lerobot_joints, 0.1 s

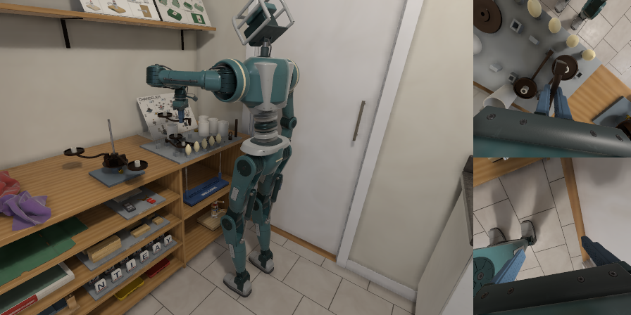R joints 1 27 -83 36 -156 10 60, 83 -329 482, 0 0 -100, 0 -100 0, 110. L joints 91 37 -104 97 -90 76 88, 475 154 995, 1 -1 -100, -47 88 -1, 10. Torso joints 498. Base. Camera -727 1040 1421, 60 -69 -41, -74 -67 5
{"right_j1.pos": 1.0, "right_j2.pos": 27.2, "right_j3.pos": -83.0, "right_j4.pos": 35.7, "right_j5.pos": -156.3, "right_j6.pos": 9.8, "right_j7.pos": 60.2, "right_grip.pos": 100, "left_j1.pos": 91.3, "left_j2.pos": 36.6, "left_j3.pos": -104.5, "left_j4.pos": 96.5, "left_j5.pos": -90.4, "left_j6.pos": 75.6, "left_j7.pos": 88.1, "left_grip.pos": 9, "t1.pos": 498.5, "forward.pos": 0.0, "left.pos": 0.0, "turn_left.pos": 0.0}

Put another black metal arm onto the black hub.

{"right_j1.pos": 1.0, "right_j2.pos": 27.2, "right_j3.pos": -83.0, "right_j4.pos": 35.8, "right_j5.pos": -156.4, "right_j6.pos": 9.8, "right_j7.pos": 60.2, "right_grip.pos": 100, "left_j1.pos": 94.5, "left_j2.pos": 46.0, "left_j3.pos": -103.5, "left_j4.pos": 100.3, "left_j5.pos": -88.4, "left_j6.pos": 79.1, "left_j7.pos": 89.1, "left_grip.pos": 0, "t1.pos": 498.5, "forward.pos": 0.0, "left.pos": 0.1, "turn_left.pos": 0.0}
